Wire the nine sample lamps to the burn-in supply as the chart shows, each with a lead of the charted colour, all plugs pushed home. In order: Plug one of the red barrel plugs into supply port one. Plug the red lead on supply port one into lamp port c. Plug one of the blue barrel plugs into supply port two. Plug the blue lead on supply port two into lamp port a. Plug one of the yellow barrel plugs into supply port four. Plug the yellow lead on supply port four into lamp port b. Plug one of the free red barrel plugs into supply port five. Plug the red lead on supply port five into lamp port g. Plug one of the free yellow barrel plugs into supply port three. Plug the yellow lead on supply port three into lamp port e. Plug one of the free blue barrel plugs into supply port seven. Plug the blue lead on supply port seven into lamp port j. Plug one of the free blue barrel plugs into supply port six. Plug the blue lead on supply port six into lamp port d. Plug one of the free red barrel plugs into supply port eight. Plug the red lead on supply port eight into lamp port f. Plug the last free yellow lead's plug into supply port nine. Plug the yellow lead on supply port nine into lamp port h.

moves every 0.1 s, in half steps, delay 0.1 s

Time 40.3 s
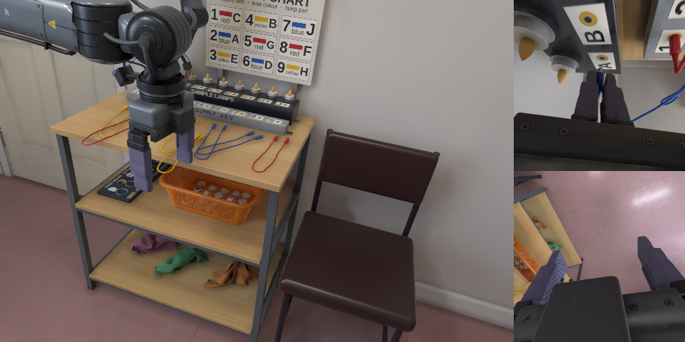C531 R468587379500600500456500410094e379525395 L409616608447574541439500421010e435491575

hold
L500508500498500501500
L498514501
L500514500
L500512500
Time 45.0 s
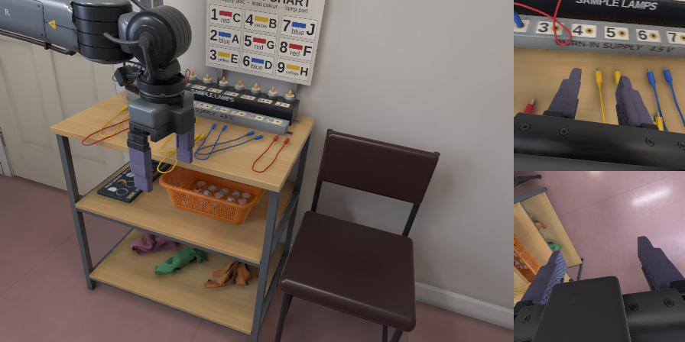C531 R468587379500600500456500410094e379525395 L443623539528554579593505464045e422521548

L501514502
hold
hold
hold
L506506513497496500478
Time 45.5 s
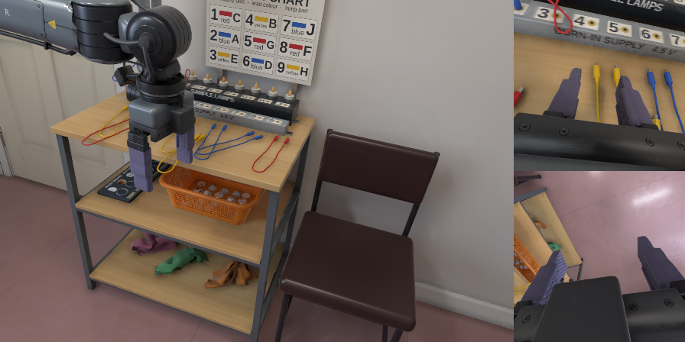C531 R468587379500600500456500410094e379525395 L443626538527553581595500468045e422523543

L511514530496490501500
L515526542492482503500
L513538543490478503500
L509542534491484502500
L505540522
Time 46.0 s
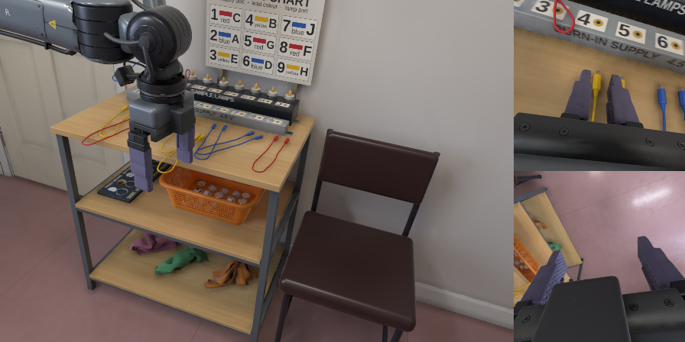C531 R468587379500600500456500410094e379525395 L446633547515558580598500482023e422523543

L503530510
L501518504
L501508502
hold
hold
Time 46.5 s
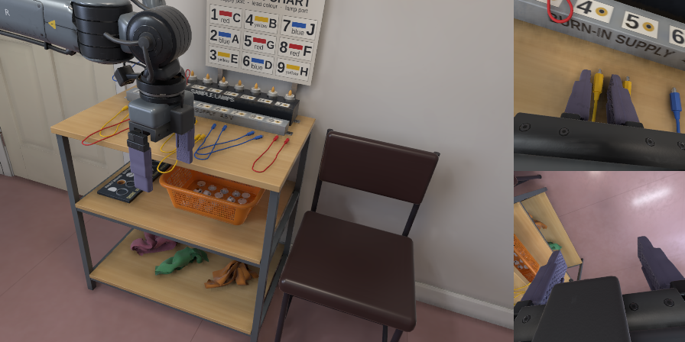C531 R468587379500600500456500410094e379525395 L447639550514559580598500483023e423525538

L500500500500500500476
hold
hold
hold
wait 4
L500488500498502501500
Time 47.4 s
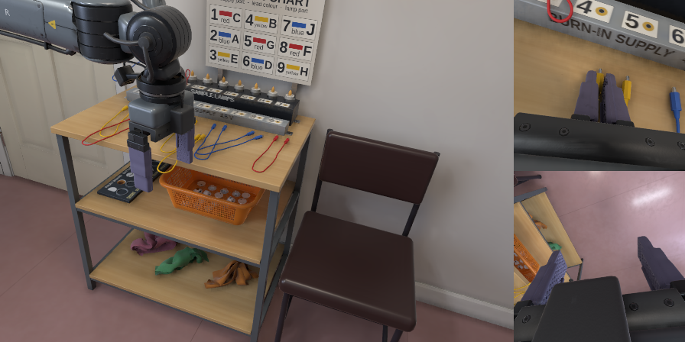C531 R468587379500600500456500410094e379525395 L447639550514559580598500483010e423525538

L500472503497504505500
L499454508495518519500
L497440512492532535500
L497442515489542544500
L496452518487546548500
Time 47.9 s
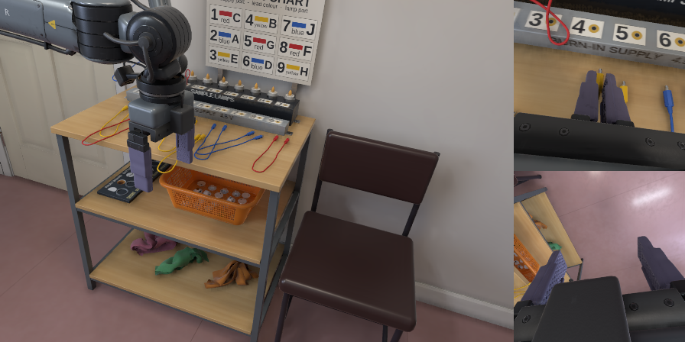C531 R468587379500600500456500410094e379525395 L446629551516564575594513469010e424518552

L498462517487548551500
L498468520487548551500
L499474521487548551500
L499478521485550552500
L500480520485550552500
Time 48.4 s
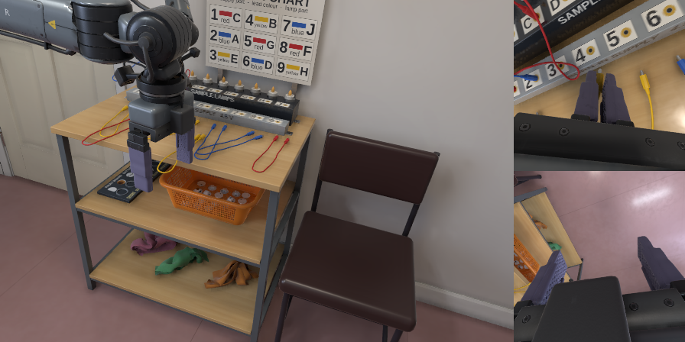C531 R468587379500600500456500410094e379525395 L446619556512579560555545430010e430503568

L502482522487548551500
L502486522487548551500
L503490523485548552500
L505492522485548552500
L505494522487548551500
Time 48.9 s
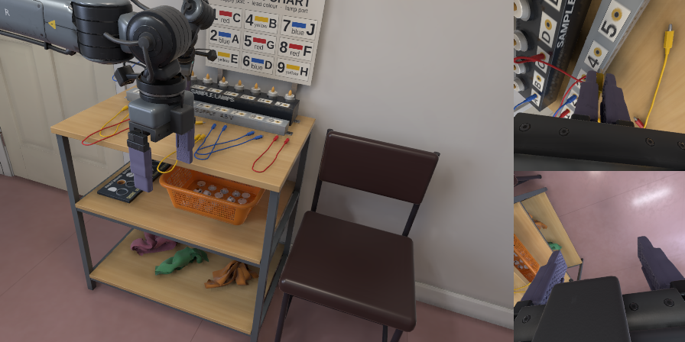C531 R468587379500600500456500410094e379525395 L446614562494588547492547412010e438491573

L506500521487548551500
L507504522487548551500
L507510522486548550500
L506518521487546546500
L504530518490534536500
